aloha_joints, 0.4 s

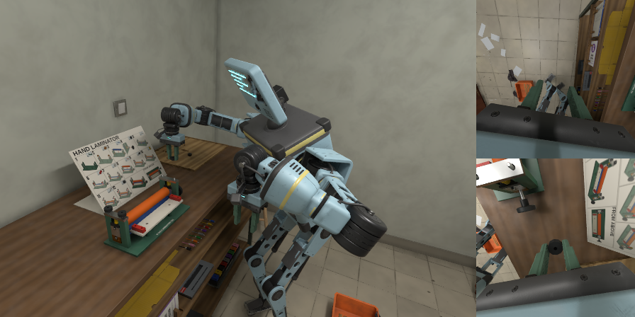R joints 121 57 -79 107 -83 103 5, 477 -301 174, 0 0 -100, 72 -69 0, 27. L joints 127 71 -75 123 108 -109 -94, 380 338 221, 0 0 -100, 51 -86 0, 48. Torso joints 414. Base. Camera 673 918 719, -37 -83 -41, -92 38 5
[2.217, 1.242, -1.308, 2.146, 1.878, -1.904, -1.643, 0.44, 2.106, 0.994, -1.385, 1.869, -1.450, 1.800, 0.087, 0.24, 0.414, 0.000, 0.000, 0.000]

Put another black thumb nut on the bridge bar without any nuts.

[2.220, 1.242, -1.306, 2.146, 1.881, -1.906, -1.642, 0.44, 2.144, 0.711, -1.403, 1.811, -1.418, 1.782, 0.340, 0.00, 0.413, 0.000, 0.000, 0.000]
